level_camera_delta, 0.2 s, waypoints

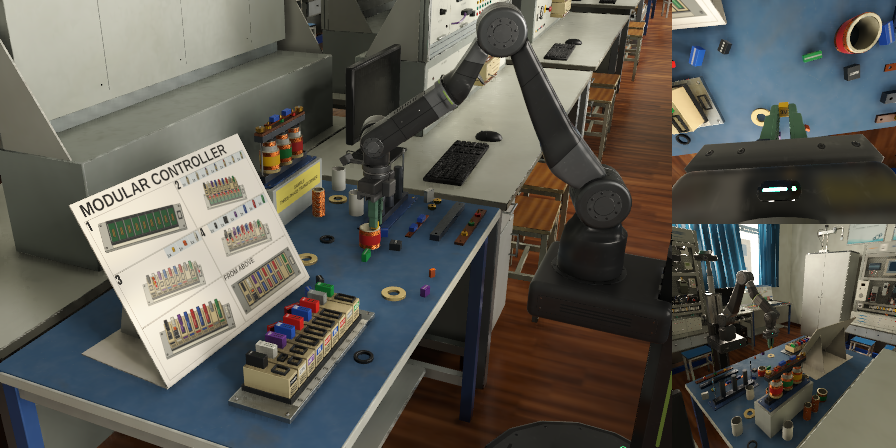R 91 737 1653, 0 100 1, 50 -1 87, 13. Base. Camera 886, 0 41 91, 100 1 0

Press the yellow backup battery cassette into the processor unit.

R459503390499504500487 B500500500
